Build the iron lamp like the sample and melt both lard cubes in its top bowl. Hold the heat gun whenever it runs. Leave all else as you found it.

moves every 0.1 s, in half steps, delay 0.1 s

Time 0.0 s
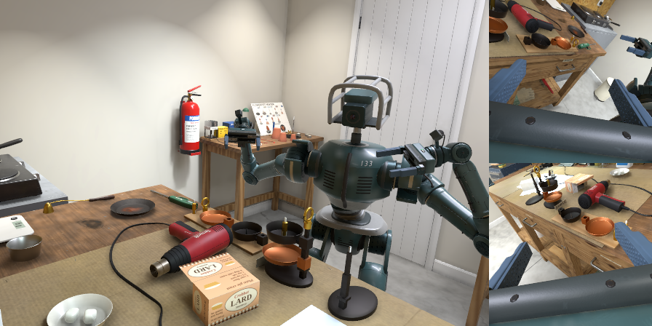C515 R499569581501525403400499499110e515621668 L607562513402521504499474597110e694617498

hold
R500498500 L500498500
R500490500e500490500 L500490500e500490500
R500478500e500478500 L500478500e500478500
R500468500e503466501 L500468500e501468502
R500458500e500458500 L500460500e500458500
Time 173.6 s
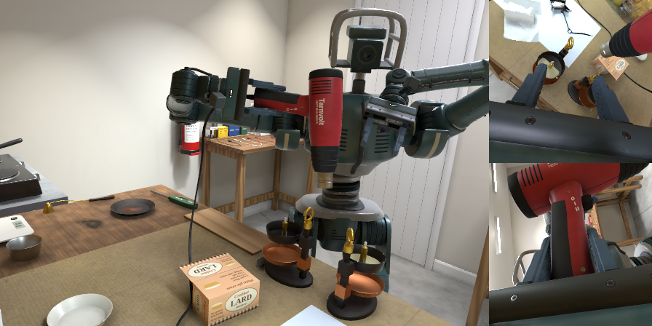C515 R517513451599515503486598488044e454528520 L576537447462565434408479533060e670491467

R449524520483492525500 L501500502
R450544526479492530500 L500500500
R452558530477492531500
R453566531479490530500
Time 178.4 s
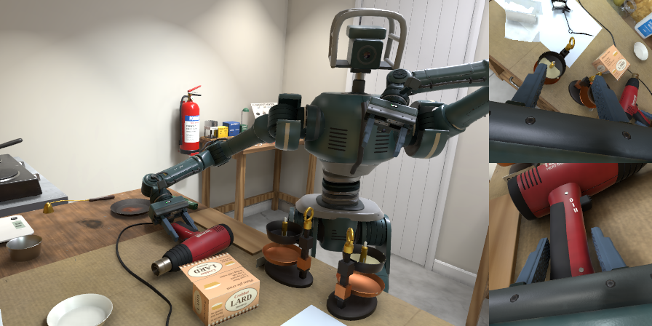C515 R462616485561546435425507434063e477575576 L576537447462565434408479533060e670491467

hold
hold
R499492503
R496476505
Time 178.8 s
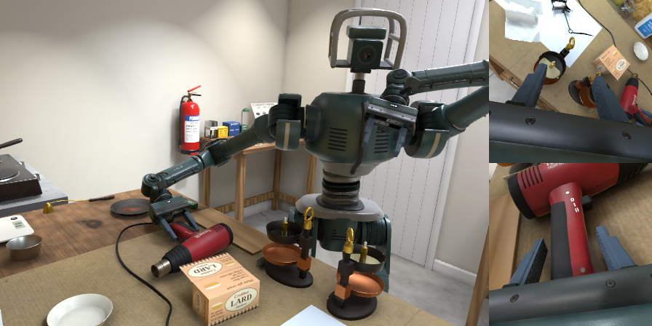C515 R462615486561546435425507434066e477574576 L576537447462565434408479533060e670491467

R490454511
R484432517e498480513
R482420523e500480514
R478416525
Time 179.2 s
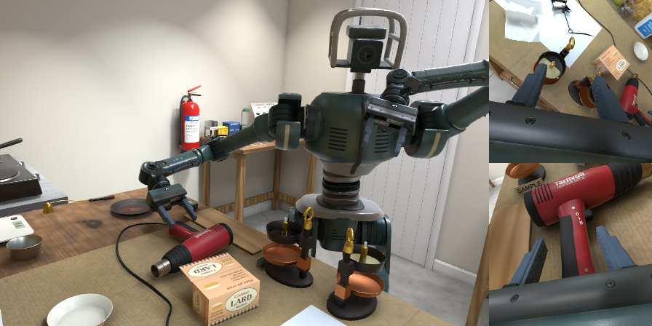C515 R458602489561546435425507435066e477570579 L576537447462565434408479533060e670491467

R479424523
R479432520
R484446517
R491464512
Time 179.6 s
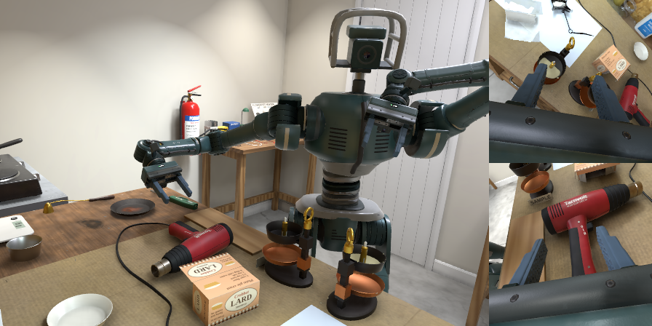C515 R454587494560546435425507435066e475565581 L576537447462565434408479533060e670491467

R495480508
R497490502
hold
hold
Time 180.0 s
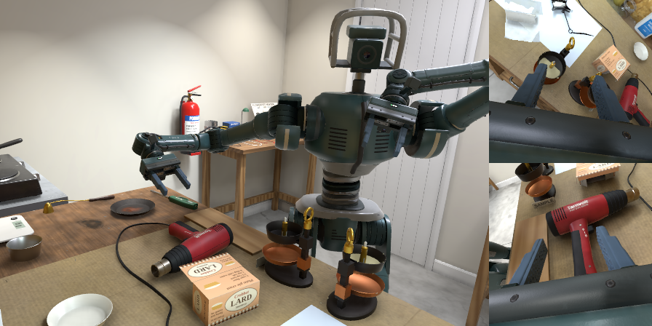C515 R453584494561546435425507435066e475564581 L576537447462565434408479533060e670491467

hold
hold
R500502500
R500504500
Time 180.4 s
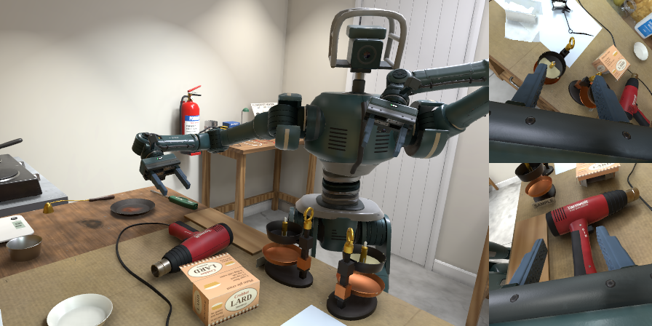C515 R453585494561546435425507435066e475564581 L576537447462565434408479533060e670491467

hold
hold
hold
hold
